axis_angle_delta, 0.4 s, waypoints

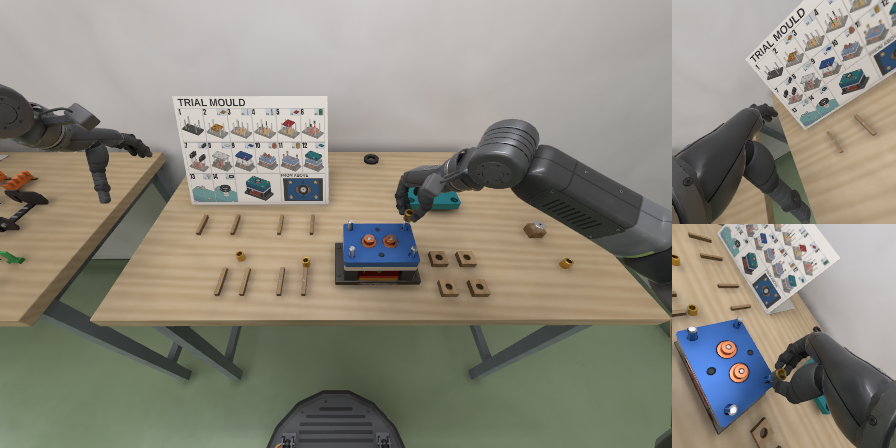R 470 -161 147, 0 0 -100, 86 50 0, 12, tips 15 32 124, 24 60 125, 6 58 125, -10 43 56, -22 41 51. L 520 441 204, 1 0 -100, -100 -1 -1, 96, tips 15 31 112, 21 -123 112, 4 -124 113, -13 -124 110, -29 -120 89. Base. Head 0 46. Camera 90 1 529, 67 0 -74, 0 -100 0

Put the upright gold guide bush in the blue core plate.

right position: 0.0 -0.1 -0.4; rotation: -0.06 0.95 0.31 0.4; gripper: 0.0; thumb: 0.1 1.1 -0.3; index: -0.1 -0.5 -0.2; middle: 0.0 -0.4 -0.2; ring: 0.0 -0.1 0.0; little: 0.1 -0.1 0.1
left position: 0.0 0.0 0.0; thumb: 0.0 -0.1 0.0; index: 0.0 0.0 0.0; middle: 0.0 -0.1 -0.1; ring: 0.0 0.0 0.0; little: 0.0 0.0 -0.1
base: 0.0 0.0 0.0
head: 0.7 -0.2
